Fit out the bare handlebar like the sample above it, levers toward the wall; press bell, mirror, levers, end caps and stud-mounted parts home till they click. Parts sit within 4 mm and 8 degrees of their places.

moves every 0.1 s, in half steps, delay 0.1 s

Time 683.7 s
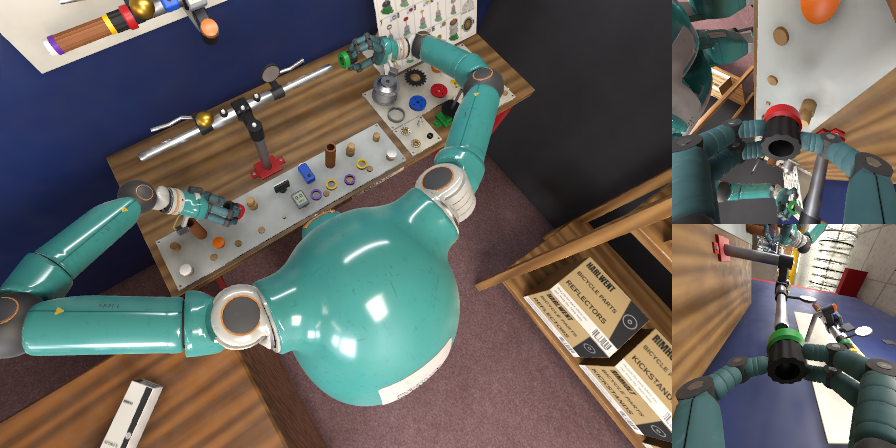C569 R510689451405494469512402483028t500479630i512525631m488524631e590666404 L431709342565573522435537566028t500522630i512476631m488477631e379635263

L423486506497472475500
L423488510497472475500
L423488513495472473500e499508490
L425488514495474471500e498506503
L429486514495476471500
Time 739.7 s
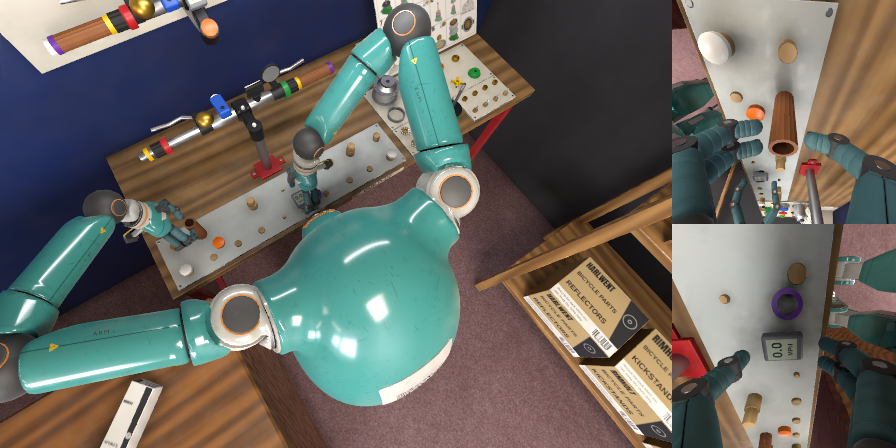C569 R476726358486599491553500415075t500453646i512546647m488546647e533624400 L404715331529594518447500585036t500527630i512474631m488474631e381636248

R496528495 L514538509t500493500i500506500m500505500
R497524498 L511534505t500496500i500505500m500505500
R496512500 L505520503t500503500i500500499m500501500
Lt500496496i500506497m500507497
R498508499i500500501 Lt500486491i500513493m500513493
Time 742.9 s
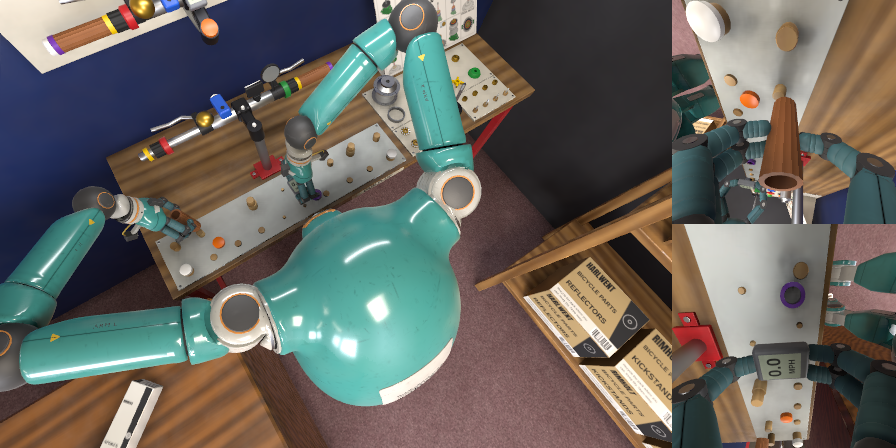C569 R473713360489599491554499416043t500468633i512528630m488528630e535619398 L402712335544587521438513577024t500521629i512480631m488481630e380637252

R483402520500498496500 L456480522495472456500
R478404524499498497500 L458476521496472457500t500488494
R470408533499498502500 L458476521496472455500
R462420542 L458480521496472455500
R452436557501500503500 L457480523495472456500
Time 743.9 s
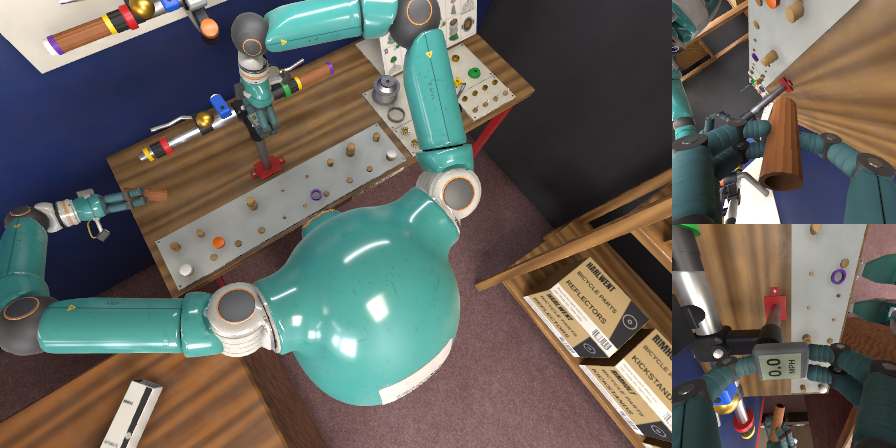C569 R451677387488599490555499417043t500468633i512528630m488528630e534614395 L379700348579534550444574538024t500521629i512480631m488481630e376649264

R447488568i500481494e454524494 L460474522497472456500
R460494553501502503500e458520495 L461482520496472455500
R477498528 L461480520495470456500
L464478520495472456500
R502500501 L468480517495474459500
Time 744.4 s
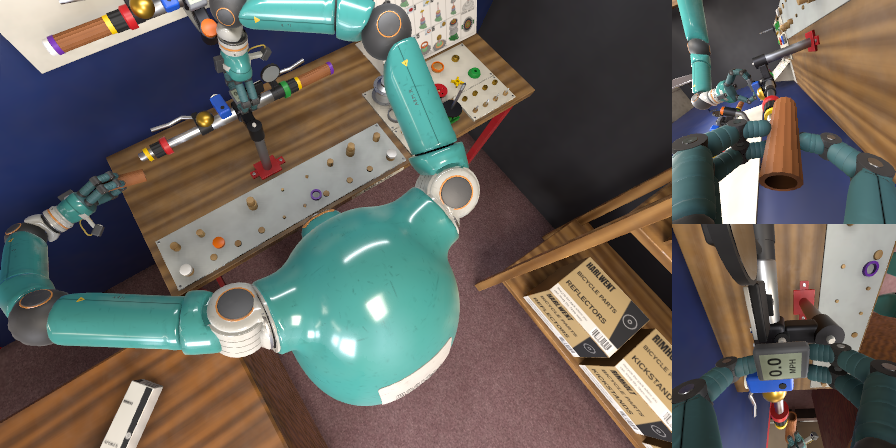C569 R440675400486599491554500416043t500468632i512528630m488528630e523619393 L368693354571505570471593522024t500521629i512480631m488481630e375655267

L470482517496478465500
L482490510498486480500
hold
L500500500
R500500500
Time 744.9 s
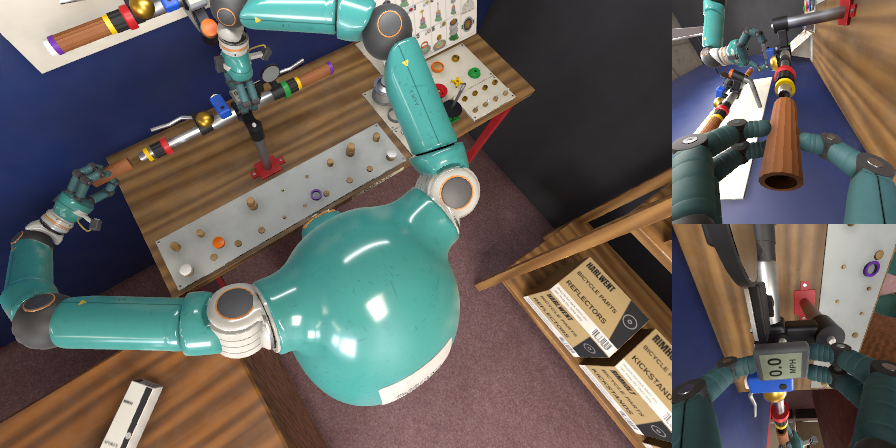C569 R441675401486599491554500416043t500468632i512528631m488528630e523619393 L363689357561493579489598517024t500521629i512480631m488481630e375657266

L500500500500500500500
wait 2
R498512499497500498500 L516500508501504498500
R497522498494500494500 L530500516501508498500
R497524498 L528502520501506498500
R497520498497500498500 L523500517
R498518499 L524500515
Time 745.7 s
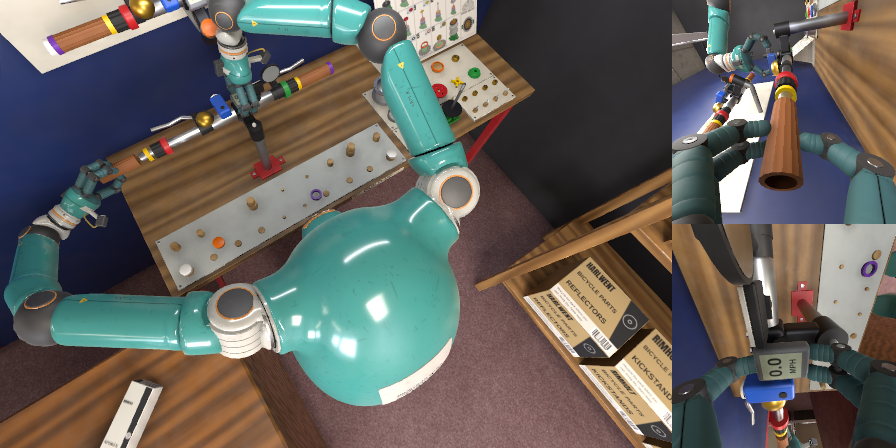C569 R440679400488599489554497416043t500468632i512528631m488528630e521622394 L368690360564492576491598518024t500521629i512480631m488481630e375658267

R500516500 L526498514
L517498511
hold
R500502500 L500500500
hold
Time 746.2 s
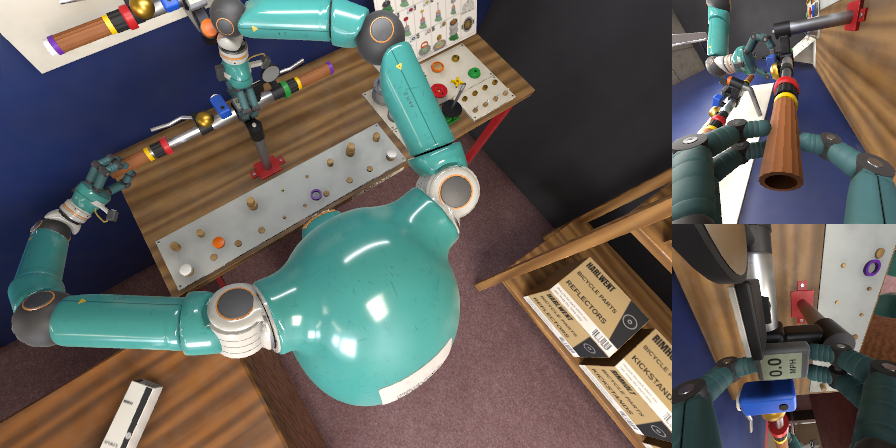C569 R440682400489599488554496416043t500468632i512529631m488528630e520623394 L373689363564492576491598518024t500521629i512480631m488481630e375657267

L505500503
R500510500 L527500517
R500520500 L550500534
R500530500 L565500543e500490512
R502536501 L570500547e500490514
R502536501t500523491i500479492m500479492 L564500541
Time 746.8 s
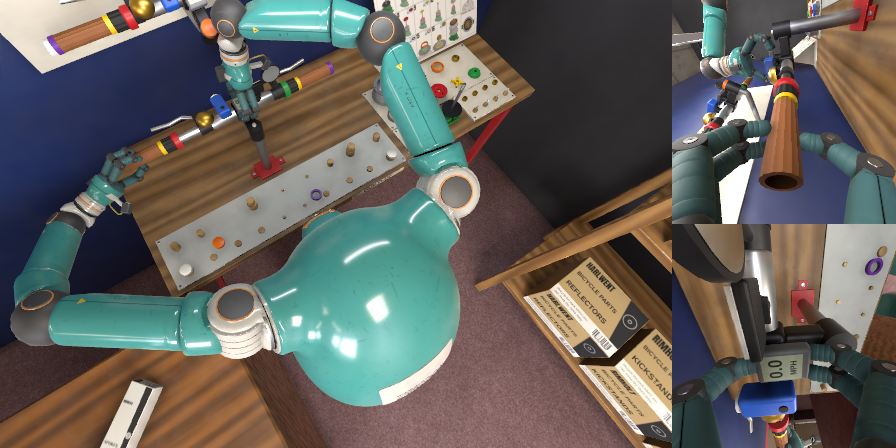C569 R440683400488599488553496416043t500468631i512528630m488528630e520624395 L382689369564492576491598518024t500521629i512480631m488481630e375656268

L549500531
L527500517
hold
Lt500487495i500513494m500511495
hold
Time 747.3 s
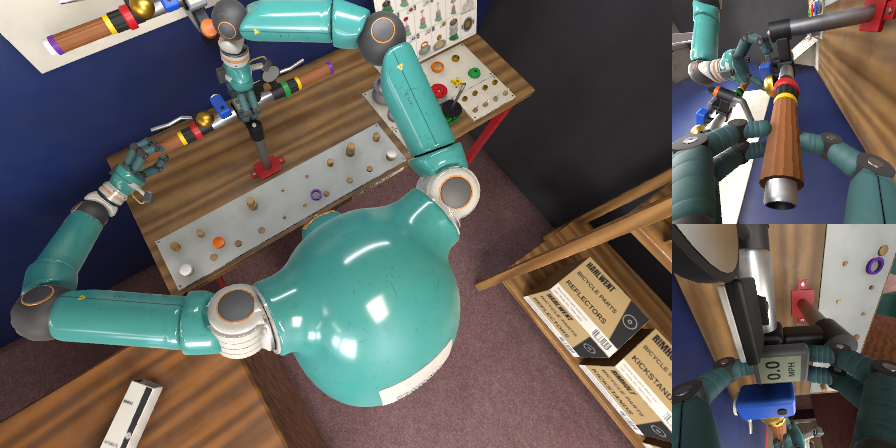C569 R440683400487598488553496416043t500467630i512527628m488527628e521624395 L392689375564492577490598518024t500522629i512480631m488481630e375655270

R500528504 Lt500490496i500510495m500509496
R500508504 L501500503t500497499i500503499m500503499
R501490503 L496500500t500501500i500499500m500499500
R501488503 L495500497t500502500i500498500m500498500
R501490503 L497498498t500504500i500496500m500497500
Rt500525489 Lt500505500i500495500m500496500
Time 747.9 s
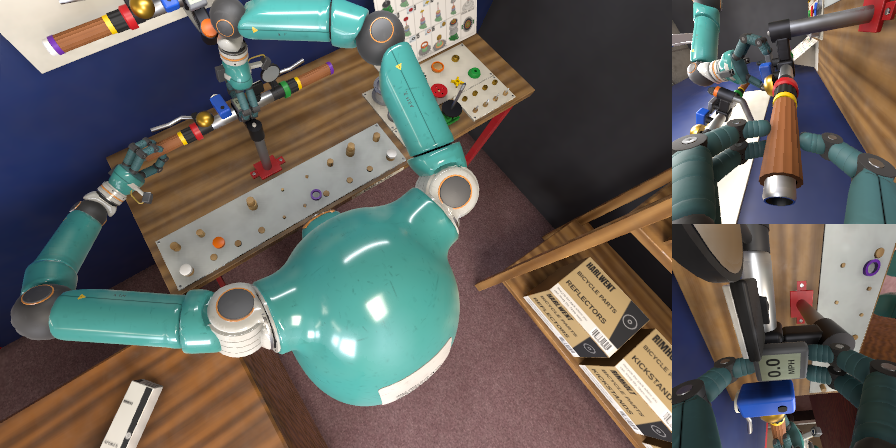C569 R440682400489599487553495416043t500467632i512527630m488527630e520624394 L391690375564492576491598518027t500523629i512479631m488479631e375655270

Lt500509501i500492500m500491500
Lt500507501m500493500
Lt500503500
Rt500519492i500485494m500485494
R501496503t500507498i500494498m500494498
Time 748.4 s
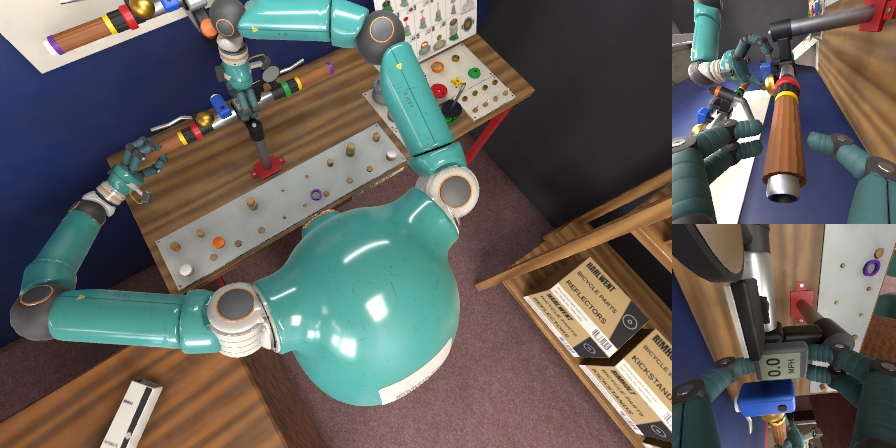C569 R440682400489599488553495416044t500466632i512527630m488527630e520623394 L391689375564492576491598518043t500531629i512471631m488471631e375655269

R501498503t500499501i500501500m500501500
Rt500498503i500502500m500502500
R500494504t500498504i500503500m500503500
R501490503t500496506i500503501m500503501
R501486503t500488511i500515516m500515516
R501484503i500513516m500513516
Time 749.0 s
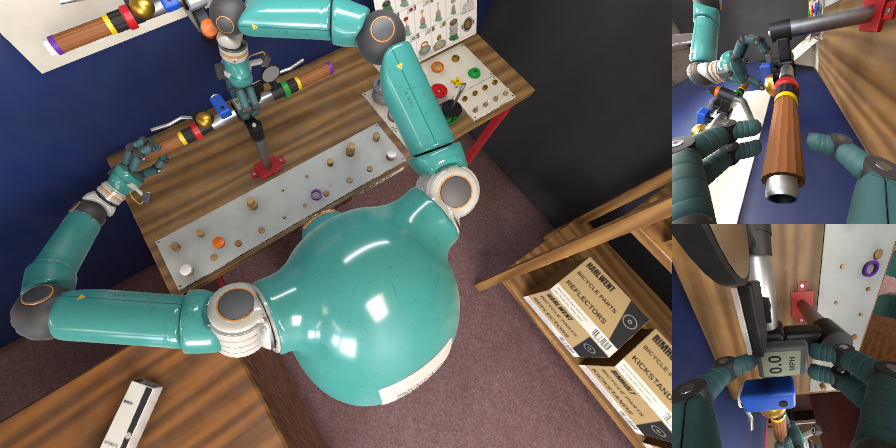C569 R440680400489599488554496416053t500462638i512532632m488532631e520623394 L391689375564492576491598518043t500531629i512470631m488471631e375655270

R502482501t500494506i500508512m500508512
R502480501i500503504m500503504
R503480502t500501500i500501501
hold
R502496501t500500499m500501500
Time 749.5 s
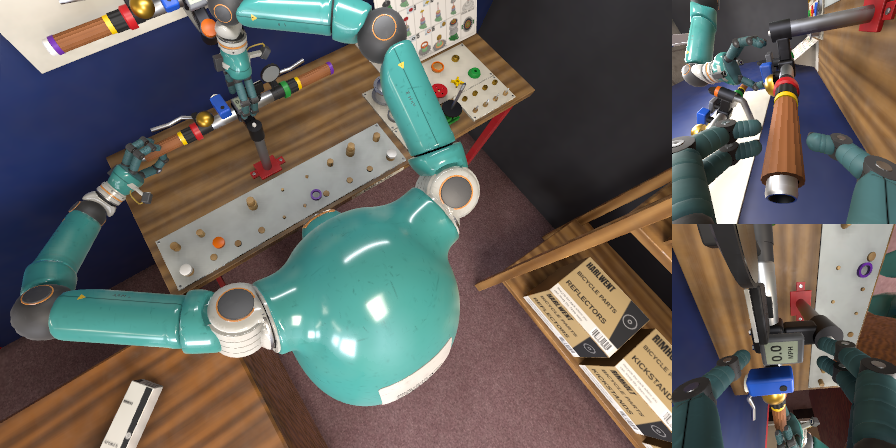C569 R441675401489599488554496416074t500454646i512545647m488545647e521621393 L391689375564492576491598518043t500531629i512470631m488471631e375655270

hold
hold
R526488478503498499500t500503498i500496496m500496497 L513508475501504506500t500503501i500497501m500496501
R555474454504496500500t500508492i500489486m500488486 L528516456502510511500t500505504i500494504m500494504
R573464440503496502500t500511487e584446501 L547518463504518524500
R580466437503498502500t500514495i500495500m500494500e584452499 L563522486506528535500
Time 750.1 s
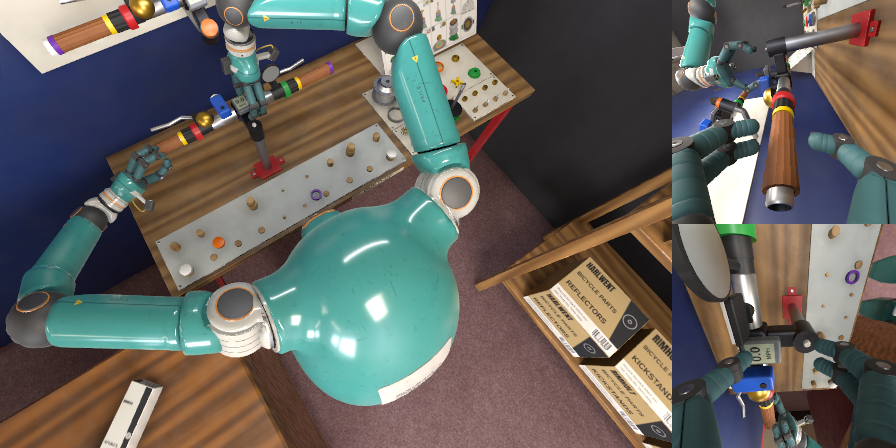C569 R448671395488599490555498417061t500459642i512537640m488537640e528617394 L395692369568495573486597520050t500534631i512467633m488467633e375654266

R584476442t500499499i500500497m500500497e587466501 L569524499508532540500
R588492447t500499498i500500497m500500497e586480502 L571526500506532539500
R591508453m500499494e586488502 L571522500506532539500
R597526459498502499500t500504496i500499500m500500499 L572520498507532542500t500501500
R594542472497504498500t500513496i500491498m500491498 L572520498508532540500
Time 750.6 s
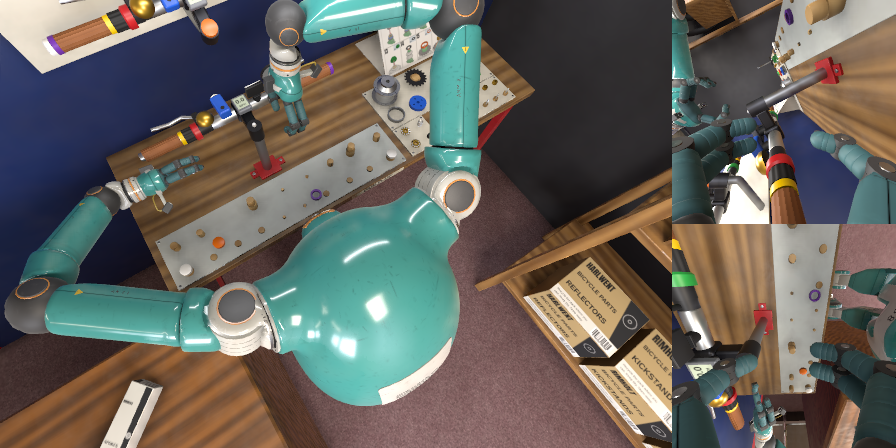C569 R472669380487599491555500417053t500464635i512534633m488533633e551608394 L415698367584519550460585535054t500536633i512465635m488464635e376651272

R590554481495506497500t500500499i500500499m500500499 L572524498506532539500e508470536
R587560489495506497500t500500501i500498499m500497499 L573522501506530539500
R588564496495506497500t500493500i500505500m500505500 L573520501507530542500
R585562504 L572522498507532542500
R585564511499502497500 L575522498508532540500
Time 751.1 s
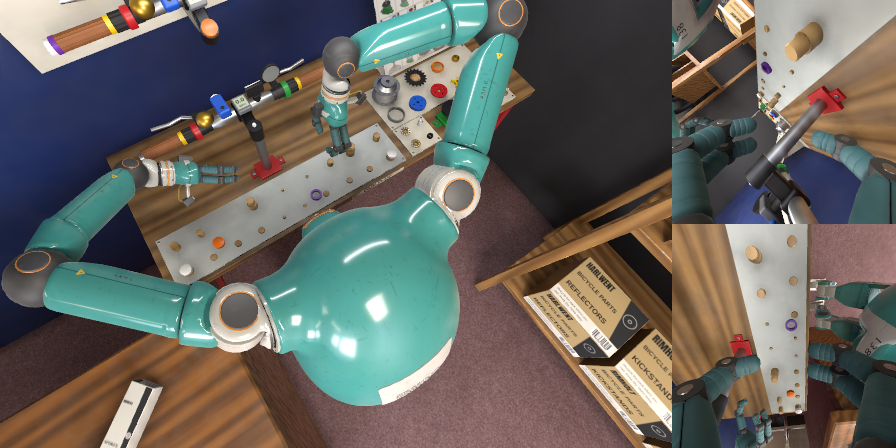C569 R497684376488599488551496414048t500467633i512532633m488532633e574615396 L434705366582549528444562555055t500537633i512465635m488464635e378643282

R583564519i500501500e577536487 L575522498506530539500
R581562525502500497500 L574522499506530539500
R582560531 L577522499506532539500
R582560535505498496500 L578524497506532539500
R580558541507498497500 L577522499508532540500e578428582
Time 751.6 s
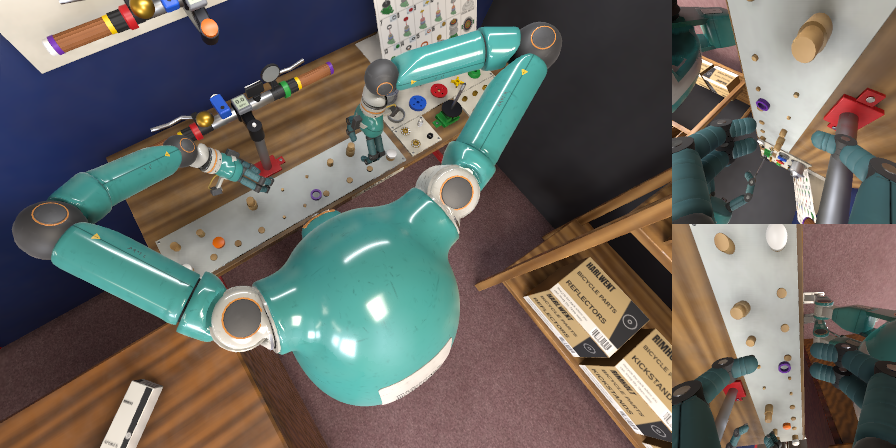C569 R519701382490599489550496414052t500465632i512534633m488534633e596626392 L454712365564576509445537575055t500537633i512465635m488464635e387632299

R579558543507496497500 L575522498508530540500e596428584
R578560542507496497500 L578522497508530540500
R575558543507498497500 L578522497508530540500
R565548536504498498500 L576524496506530539500
R551536528504498498500 L577522494506530539500
